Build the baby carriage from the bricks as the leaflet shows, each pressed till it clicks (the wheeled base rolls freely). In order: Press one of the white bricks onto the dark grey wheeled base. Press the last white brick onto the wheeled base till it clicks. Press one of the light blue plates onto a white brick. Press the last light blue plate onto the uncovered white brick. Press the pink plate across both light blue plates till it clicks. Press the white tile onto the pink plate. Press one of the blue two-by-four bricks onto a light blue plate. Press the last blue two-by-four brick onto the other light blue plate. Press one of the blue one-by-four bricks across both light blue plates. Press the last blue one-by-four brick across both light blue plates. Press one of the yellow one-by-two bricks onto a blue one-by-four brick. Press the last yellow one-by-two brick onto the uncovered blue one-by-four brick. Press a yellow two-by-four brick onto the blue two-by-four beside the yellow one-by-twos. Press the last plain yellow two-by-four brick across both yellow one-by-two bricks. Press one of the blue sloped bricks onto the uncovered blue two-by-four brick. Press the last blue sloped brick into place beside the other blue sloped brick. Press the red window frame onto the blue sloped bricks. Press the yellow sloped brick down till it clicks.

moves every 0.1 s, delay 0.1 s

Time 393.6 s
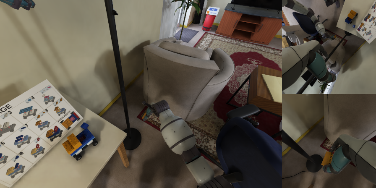C549 R512704378458590490534526590037t521518653i521596654m509556578e575652255 L422513349494544589434431530053t522492653i521392654m509446593e362457210 E494549

R498448487503488497500e521494503
R495447487503489498500e518494506
R493448486502489498500
R489450484502488497500
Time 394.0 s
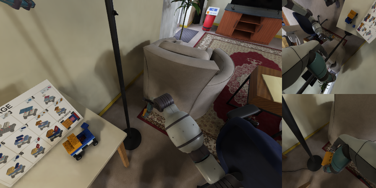C549 R511683373463592488520520596037t521518653i521596654m509556578e584649255 L422513349494544589434431530053t522492653i521392654m509446593e362457210 E494549

R486450483503488497500
R482453481502488498500
R478455480502488498500
R474457479502488497500
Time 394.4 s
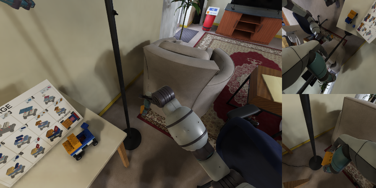C549 R505663365469594487505516599037t521518653i521596654m509556578e588647259 L422513349494544589434431530053t522492653i521392654m509446593e362457210 E494549

R471459478503489497500e502491522
R469462477503489497500e501490524
R467465476502488497500e493493523
R464469475502488498500e483496520
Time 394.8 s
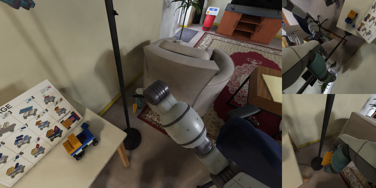C549 R494647356476596487490510599037t521518653i521596654m509556578e588644267 L422513349494544589434431530053t522492653i521392654m509446593e362457210 E494549

R462471474502489498500
R460475473503489497500
R459478472503489497500
R458483472503489497500
